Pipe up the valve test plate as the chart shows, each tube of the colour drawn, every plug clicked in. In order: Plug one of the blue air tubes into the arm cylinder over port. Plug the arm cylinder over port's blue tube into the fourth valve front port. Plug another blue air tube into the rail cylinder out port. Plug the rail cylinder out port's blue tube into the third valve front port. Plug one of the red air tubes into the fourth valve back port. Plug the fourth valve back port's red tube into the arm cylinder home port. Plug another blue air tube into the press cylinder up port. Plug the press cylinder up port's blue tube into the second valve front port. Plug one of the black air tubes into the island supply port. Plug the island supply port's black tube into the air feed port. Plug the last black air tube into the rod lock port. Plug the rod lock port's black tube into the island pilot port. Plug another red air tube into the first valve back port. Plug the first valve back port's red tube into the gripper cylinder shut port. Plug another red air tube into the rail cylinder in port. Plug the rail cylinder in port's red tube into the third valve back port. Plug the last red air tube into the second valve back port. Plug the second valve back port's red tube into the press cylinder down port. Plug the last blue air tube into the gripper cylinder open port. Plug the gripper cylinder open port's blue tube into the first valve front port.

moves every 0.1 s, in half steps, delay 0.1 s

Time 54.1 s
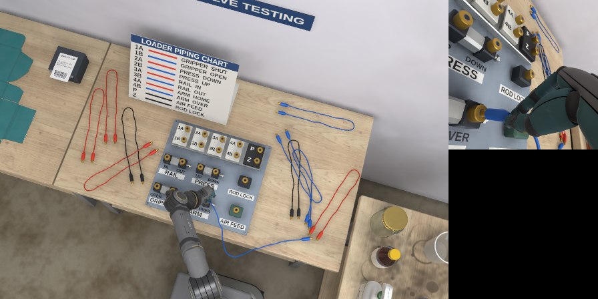C573 R497967339519596480573500568000t516532605i514544606m505537555e496894259

R499504504523500524500
R505504497530500530500i502492497
R507504496523500524500
hold
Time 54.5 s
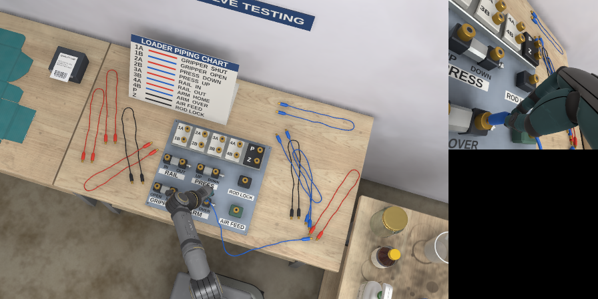C573 R495967340511599488573500568000t516532605i514544606m505537555e497892256

R502504500t497509497
hold
hold
R502508500
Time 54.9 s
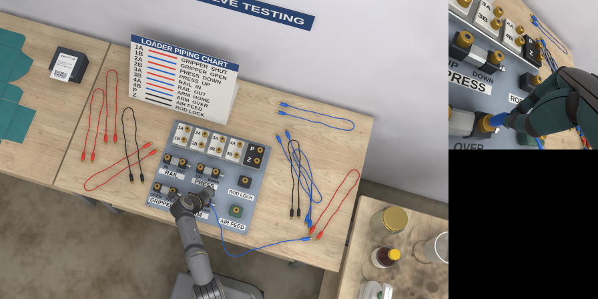C573 R495967340506600494573500569000t516531605i515543606m505537555e499891253

R504514501
R504518501500500500500
R504520501
R504522499
